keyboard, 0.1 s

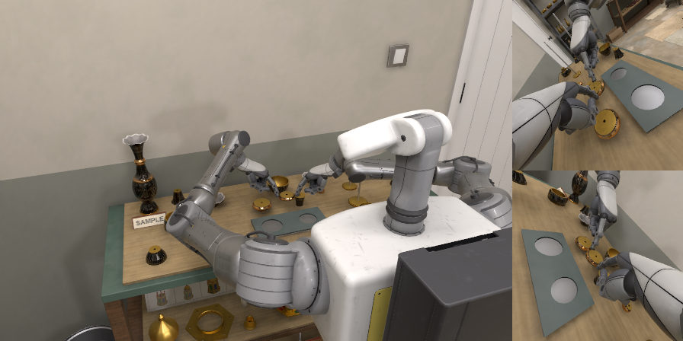R 190 735 1125, 1 100 0, -79 0 61, 0, tips 27 84 102, 31 120 131, 6 44 69, -11 41 63. L -15 736 1155, -1 100 -1, -97 -1 -23, 0, tips 27 -85 102, 31 -119 131, 6 -43 71, -11 -41 63. Base. Camera 1593, -1 48 88, 100 3 0

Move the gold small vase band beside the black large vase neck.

R> d10 w7 index 0 1 -1 L> d10 w6
